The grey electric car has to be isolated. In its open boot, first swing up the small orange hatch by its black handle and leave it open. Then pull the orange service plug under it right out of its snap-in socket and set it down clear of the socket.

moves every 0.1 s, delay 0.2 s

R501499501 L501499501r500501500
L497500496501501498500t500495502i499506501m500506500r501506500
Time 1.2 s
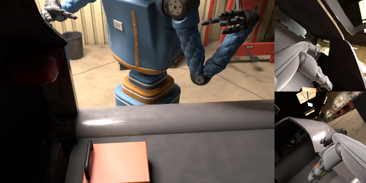C536 R426579480578515439440489421096t517487622i529606624m506607625r482607621e389609597 L559565431403509478483540590096t517513622i529394624m506393625r482393621e570642476

L492502488503502495500t500489502i499511501m500512500r501512500
L485506478504504492500i499512501m500512500r501512500
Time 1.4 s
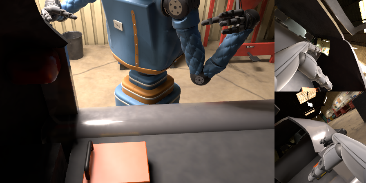C536 R426579480578515439440489421096t517487622i529606624m506607625r482607621e389609597 L558565430403510478484540590096t517512622i529396624m506394625r482395621e571642475

L478509470506506488500t500489500i499512500m500512500r501512500
L472511466506506486500t500490500i499512500m500512500r501512500
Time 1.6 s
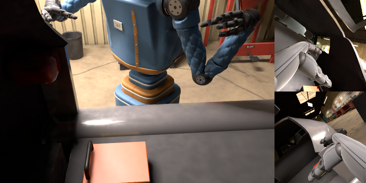C536 R426579480578515439440489421096t517487622i529606624m506607625r482607621e389609597 L555567425403516482489538592083t517503624i528405625m506404625r483404621e573641474

L470513465505506485500t500490500i499511500m500512500r501512500
L468515466503507484500t500489500i499511500m500512500r501512500
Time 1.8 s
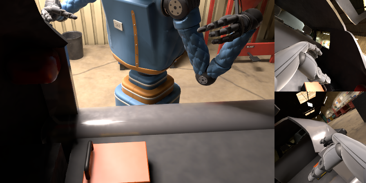C536 R426579480578515439440489421096t517487622i529606624m506607625r482607621e389609597 L549570418405527488498534594069t517497624i527413625m506411625r484411621e577638470

L466517468501507484500t500490500i499511500m500512500r501511500
L465519470499506484500t500491500i500505500m500505500r500505500
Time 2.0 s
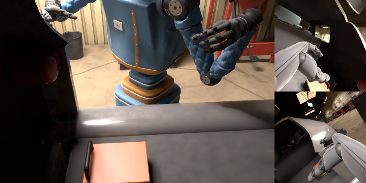C536 R426579480578515439440489421096t517487622i529606624m506607625r482607621e389610597 L540575409409541496509531595052t517489624i526421625m506420625r485421621e580635466

L463521473497506484500t500492500i500504500m500505500r500504500
L462522475495507485500t500491499i499507499m500504499
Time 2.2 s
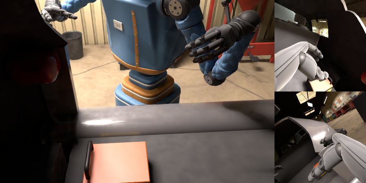C536 R426579480578515439440489421096t517487622i529606624m506607625r482607621e389610597 L534579404413549499516530594044t517485624i526425625m506425625r485425621e583633461

L462523477493507486500t500500499i500502500m500502500
L462525479491507487500t500497500i500502500m500501500
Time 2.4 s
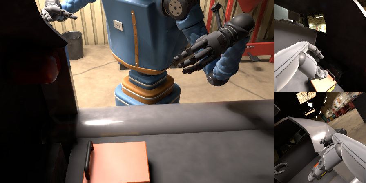C536 R426579480578515439440489421096t517487622i529606624m506607625r482607621e389610597 L526584398419559502525530592037t517480624i526427625m506427624r485426621e584631458

L461526482490507488500t500501500i500498500m500499500e492498486
L461527484489507489500e489499487
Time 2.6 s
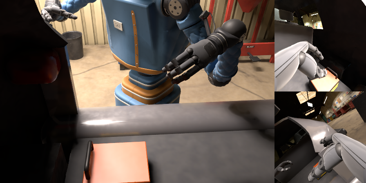C536 R426579480578515439440489421096t517487622i529606624m506607625r482607621e389610597 L516592392428569503535533587035t517479623i526429625m506427624r485427621e583629454

L461527486488507489500e490500489
L461528488487507490500i500499500e489501491
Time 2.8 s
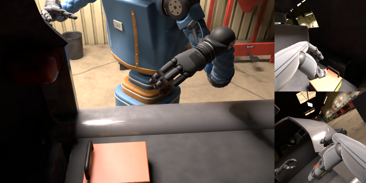C536 R426579480578515439440489421096t517487622i529606624m506607625r482607621e389610597 L510597389432573502541536584035t517479623i526428625m506427624r485427621e581629452

L462528489486507491500e496496491
L462528490486507493500e508487488
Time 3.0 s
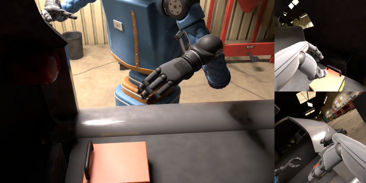C536 R426579480578515439440489421096t517487622i529606624m506607625r482607621e389609597 L501604386438579499549539578036t517480623i526427625m506427624r485427621e579629449

L463529490485507494500e514481483
L463530491485507494500e510480480
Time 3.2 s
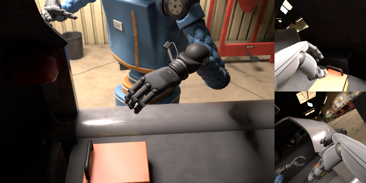C536 R426579480578515439440489421096t517487622i529606624m506607625r482607621e389609598 L491612383444582492557545569036t517480623i526427625m506427624r485427621e581626447

L463530491485507495500e502481478
L463529491484507497500e495484478
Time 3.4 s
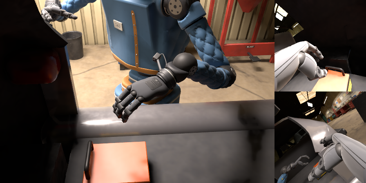C536 R426579480578515439440489421096t517487622i529606624m506607625r482607621e389610597 L483619381448584486563549560036t517480623i526427625m506427624r485427621e583622442

L463530490484507498500e488488479
L468526491486506499500e485493482
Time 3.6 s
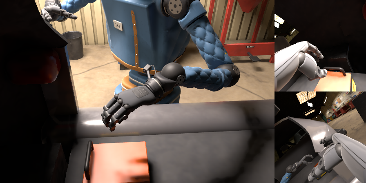C536 R426579480578515439440489421096t517487622i529606624m506607625r482607621e389610597 L475626378449583479567554551036t517480623i526427625m506427624r485427621e583618438

L476520493489504500500e485496486
L485511496493503500500e489498491
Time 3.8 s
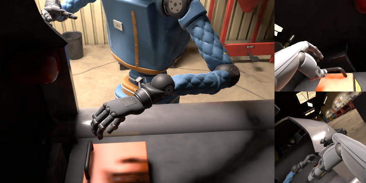C536 R426579480578515439440489421096t517487622i529606624m506607625r482607621e389609597 L470631376449582475569557545036t517480623i526427625m506427624r485427621e580616434

L494502499e494499496
Le497500499
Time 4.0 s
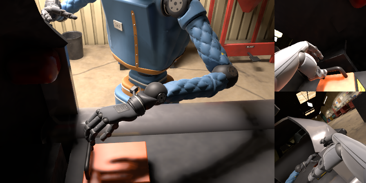C536 R426579480578515439440489421096t517487622i529606624m506607625r482607621e389610597 L466634375449581471571559539036t517480623i526427625m506427624r485427621e578616432

hold
hold
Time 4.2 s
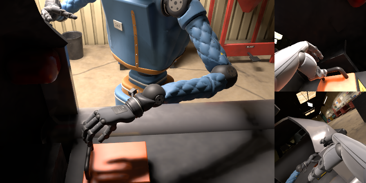C536 R426579480578515439440489421096t517487622i529606624m506607625r482607621e389609598 L466634375449581471571559539036t517480623i526427625m506427624r485427621e577616432

L500499500
L499501499499500500500t500497500i500503500m500503500r500504500
L497510497496501500500t500495500i500502500m500501500e497497495
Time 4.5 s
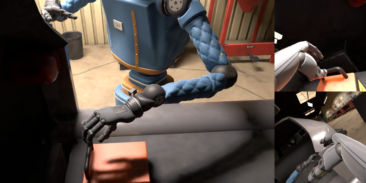C536 R426579480578515439440489421096t517487622i529606624m506607625r482607621e389609598 L466634375448581471571559539036t517480623i526427625m506427624r485427621e577616432

L493519494494503500500t501485497i499508498m500504499e495494491
L491523491494503500500t499500500i500501500m500500501e490494489
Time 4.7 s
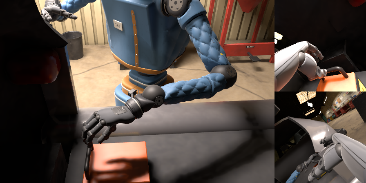C536 R426579480578515439440489421096t517487622i529606624m506607625r482607621e389609598 L465636374448580470571560537032t517477623i526429625m506428624r485429621e577615431

L490524492495503500500t500494499i500504500m500503500r500501500e486496489
L491520494497502500500t499505501i500499501m500501500e486499493
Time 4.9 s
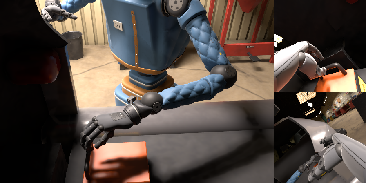C536 R426579480578515439440489421096t517487622i529606624m506607625r482607621e389610597 L463643371448579467572562532025t517472622i525432624m506429624r485430621e575614429

L492514496t500497500i500501500e487502496
L496506498499500500500t500504501i500499500m500501500
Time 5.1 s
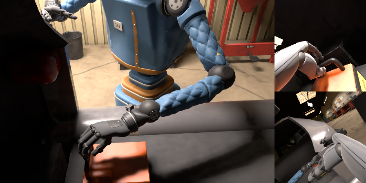C536 R426579480578515439440489421096t517487622i529606624m506607625r482607621e389609597 L461647370447578466573562530023t517471622i525433624m506431624r485431621e572614427

hold
hold
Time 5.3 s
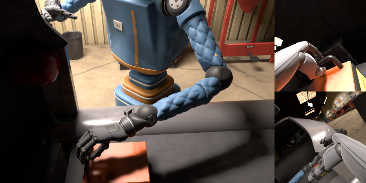C536 R426579480578514439440489421096t517487622i529606624m506607625r482607621e389609597 L460649369447578466573562529024t517472623i525433624m506431624r485430621e571614427

Lt500498500i500502500m500502500
Lt500495500i500504500m500504500
Lm500504500
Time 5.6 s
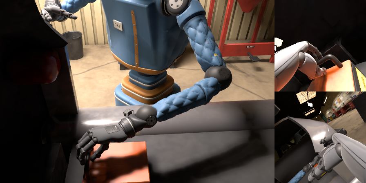C536 R426579480578514439440489421096t517487622i529606624m506607625r482607621e389609598 L460649369447578466573562529026t517474623i525432624m506432624r485430621e571614427

Lt500496500i500504500m500504500
Lt500497500i500504500m500504500
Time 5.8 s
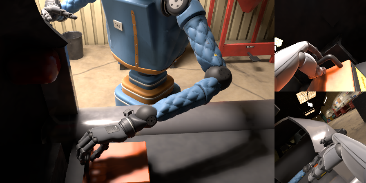C536 R426579480578514439440489421096t517487622i529606624m506607625r482607621e389609598 L460649369447578466573562529019t517471623i525435624m506435624r485430621e571614427

Lt500497500i500504500m500504500
Lt500497499i500501500m500501500
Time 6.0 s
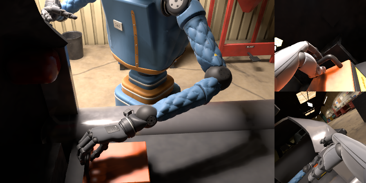C536 R426579480578514439440489421096t517487622i529606624m506607625r482607621e389609598 L460649369447578466573562529015t517469623i525438624m506437624r485430621e571614427

Lt501484495i499508497m500504498r500503499
Lt503474490i499513495m500507497r500505499
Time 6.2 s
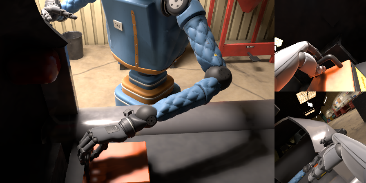C536 R426579480578514439440489421096t517487622i529606624m506607625r482607621e389609598 L460649369447578466573562529011t517466623i525439624m506438624r485430621e571614427

Lt503476489i499513495m500508497
L501496501t504478488i499510495m500508496r501507498
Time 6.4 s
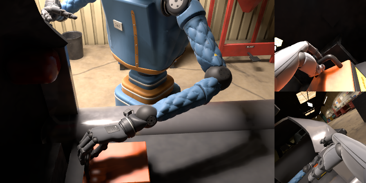C536 R426579480578515439440489421096t517487622i529606624m506607625r482607621e389609598 L460649369448578466573562529000t517458620i524447621m506440623r485429621e571614427

L503488501500499502500t505475486i499512495m500507497r501507498
L507479501500499503500i499513494m500505497
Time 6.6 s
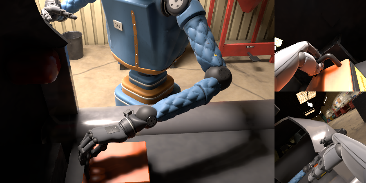C536 R426579480578515439440489421096t517487622i529606624m506607625r482607621e389609598 L460649369447578466573562529000t516455619i524447622m506443622r485429621e571614427

L513469501500499505500t506476486i499515493m500506498
L518462501500499506500t506475486i499516493m500507498
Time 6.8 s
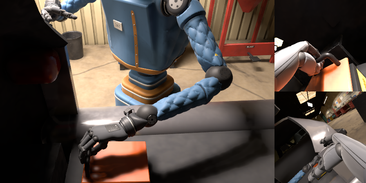C536 R426579480578514439440489421096t517487622i529606624m506607625r482607621e389609598 L461645370446577465571564529000t516453618i524446622m506445621r485430621e573614427

L523461501500499507500
L527462502500499508500i499517493
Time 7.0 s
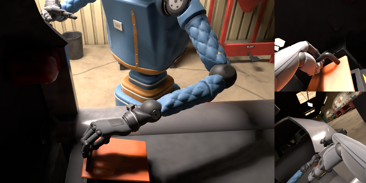C536 R426579480578514439440489421096t517487622i529606624m506607625r482607621e389609598 L466635370442573465568568529000t516452619i524446622m506446622r485430621e577611428

L530465502500499508500t506475485i499518492m500507497
L534468502500499507500t506474485m500508497
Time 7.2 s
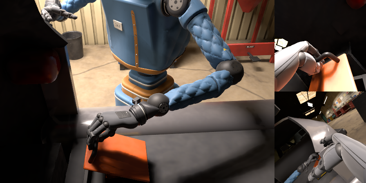C536 R426579480578514439440489421096t517487622i529606624m506607625r482607621e389609598 L470629370439571465564571529000t516452619i524447623m506446622r485431621e583608429

L536472502500499507500
L538475502500499507500i499518491
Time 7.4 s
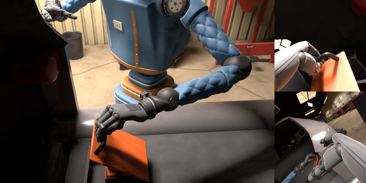C536 R426579480578514439440489421096t517487622i529606624m506607625r482607621e389609598 L477622370435567464560574530000t515453619i524447623m506447622r485432621e590603431

L539479502499499507500t507473484m500508496r500505499
L539482502499499507500
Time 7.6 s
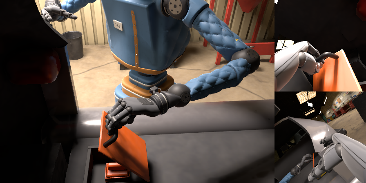C536 R426579480578514439440489421096t517487622i529606624m506607625r482607621e389609598 L485618371432564464556577530000t515453619i524448623m506447623r486432620e597599434

L539485502500500507500t507472484
L537488502500500506500r500504499
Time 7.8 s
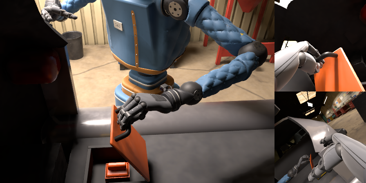C536 R426579480578514439440489421096t517487622i529606624m506607625r482607621e389609598 L493614371429560463552580530000t515453619i524448623m506447623r486433620e603594438

L529490502499499505500r500504499
L520490502t507471483r500504499
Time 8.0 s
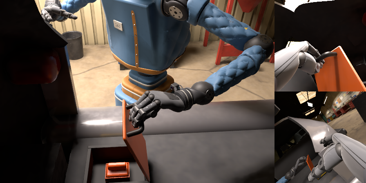C536 R426579480578515439440489421096t517487622i529606624m506607625r482607621e389609598 L502613372426556464548582530000t515454620i524448623m506448623r486434620e607590441

L511491501500500502500i499518491
R500498502 L505491501500500501500r500505499
